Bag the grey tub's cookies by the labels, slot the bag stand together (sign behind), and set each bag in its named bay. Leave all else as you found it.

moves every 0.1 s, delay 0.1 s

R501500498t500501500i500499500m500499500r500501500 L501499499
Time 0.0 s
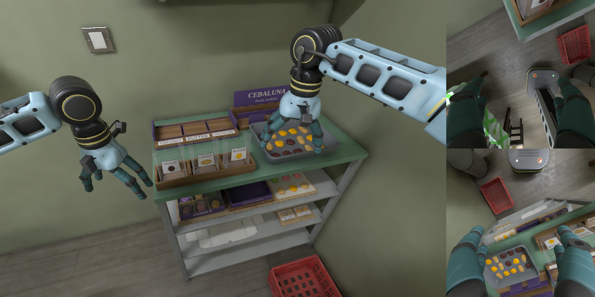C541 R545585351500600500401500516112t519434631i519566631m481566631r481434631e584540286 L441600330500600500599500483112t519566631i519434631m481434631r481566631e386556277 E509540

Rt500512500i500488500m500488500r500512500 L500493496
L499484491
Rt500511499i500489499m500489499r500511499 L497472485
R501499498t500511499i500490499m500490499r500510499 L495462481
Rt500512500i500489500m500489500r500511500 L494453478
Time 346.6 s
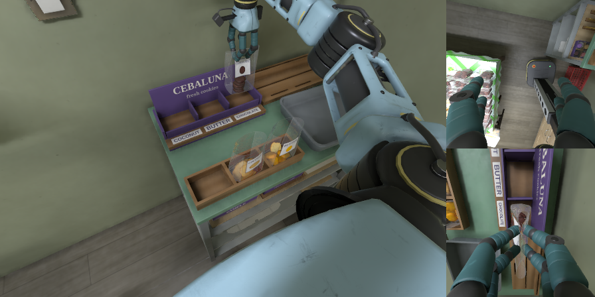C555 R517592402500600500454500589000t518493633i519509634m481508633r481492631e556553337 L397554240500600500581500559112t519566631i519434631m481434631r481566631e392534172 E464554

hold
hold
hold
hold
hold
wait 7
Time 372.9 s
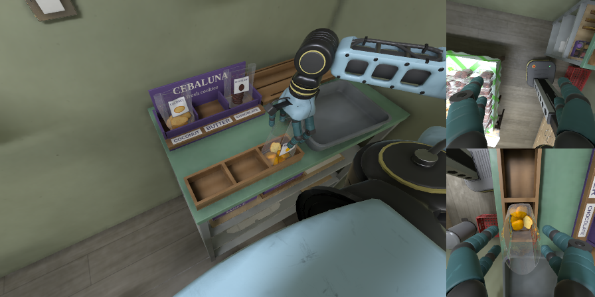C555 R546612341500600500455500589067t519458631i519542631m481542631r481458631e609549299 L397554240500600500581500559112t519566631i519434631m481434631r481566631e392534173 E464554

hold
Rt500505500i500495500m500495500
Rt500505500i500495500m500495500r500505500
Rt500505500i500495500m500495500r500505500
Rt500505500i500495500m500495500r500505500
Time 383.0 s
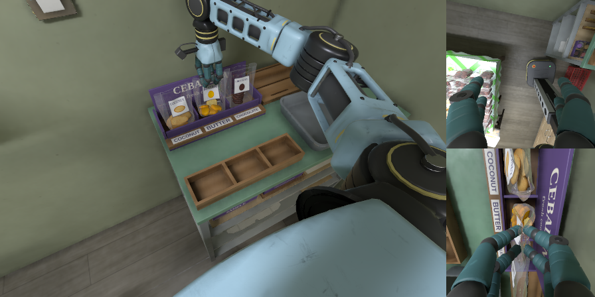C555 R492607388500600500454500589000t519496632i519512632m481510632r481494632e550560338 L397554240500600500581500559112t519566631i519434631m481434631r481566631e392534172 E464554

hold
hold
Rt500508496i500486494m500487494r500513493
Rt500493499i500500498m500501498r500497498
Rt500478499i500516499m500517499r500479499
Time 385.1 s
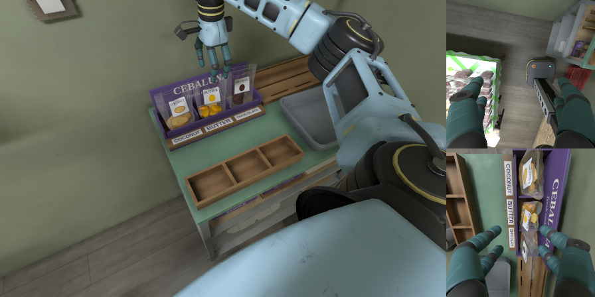C555 R498589376500600501454499589059t519462631i519538631m481537631r481462631e561555337 L397554240500600500581500559112t519566631i519434631m481434631r481566631e392535172 E464554

R532485440
R532486439
R531485440
R530486442
R528488447
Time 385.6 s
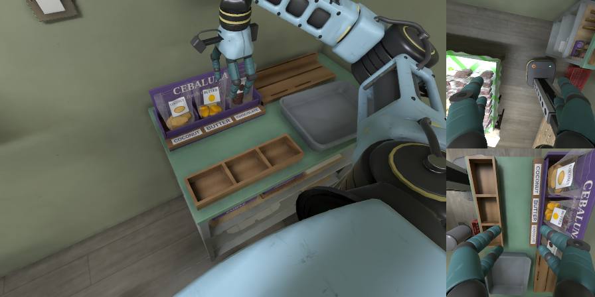C555 R510582352500600502454498589059t519462631i519538631m481538631r481462631e579555330 L397554240500600500581500559112t519566631i519434631m481434631r481566631e392535173 E464554

R524490454
R519492463
R512494476
hold
hold
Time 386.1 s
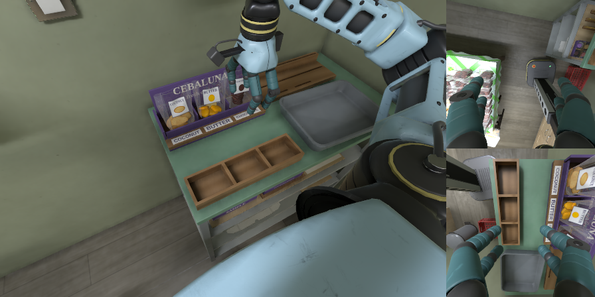C555 R517579339500600501454499589059t519462631i519538631m481538631r481462631e587553326 L397554240500600500581500559112t519566631i519434631m481434631r481566631e392534173 E464554

R501500498
hold
hold
hold
hold
hold
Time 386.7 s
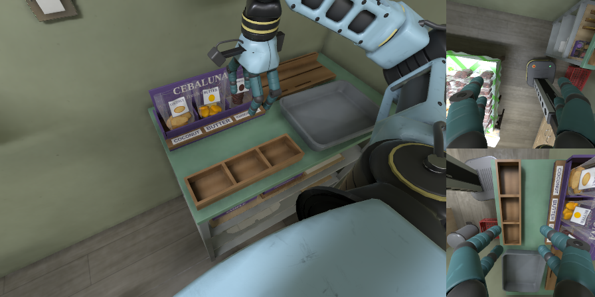C555 R517579338500600500454500589059t519462631i519538631m481538631r481462631e587553326 L397554240500600500581500559112t519566631i519434631m481434631r481566631e392534173 E464554

hold
hold
hold
hold
hold
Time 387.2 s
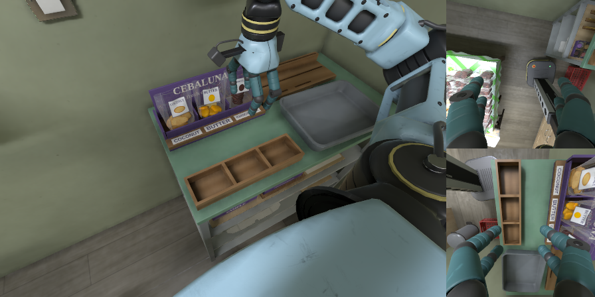C555 R517579338500600500454500589059t519462631i519538631m481538631r481462631e587553326 L397554240500600500581500559112t519566631i519434631m481434631r481566631e392534173 E464554

hold
hold
hold
hold
hold
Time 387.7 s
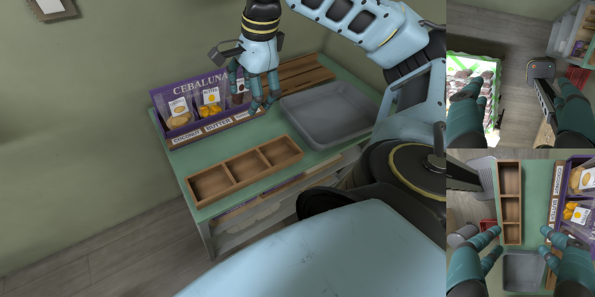C555 R517579338500600500454500589059t519462631i519538631m481538631r481462631e587553326 L397554240500600500581500559112t519566631i519434631m481434631r481566631e392534173 E464554

done
